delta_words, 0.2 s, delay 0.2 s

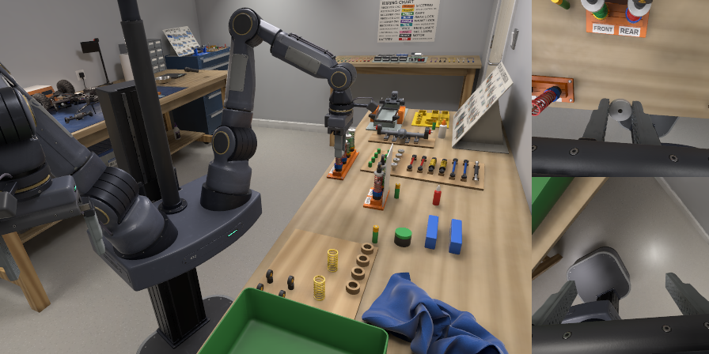R -345 335 427, 1 100 0, -92 1 -40, 110. L 196 432 990, 0 100 0, -43 -1 -90, 27. Base. Camera 589, -3 45 89, 100 7 0

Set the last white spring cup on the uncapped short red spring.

R right 0 L right 18 away 97 tipaway 0 close 6 B500500500
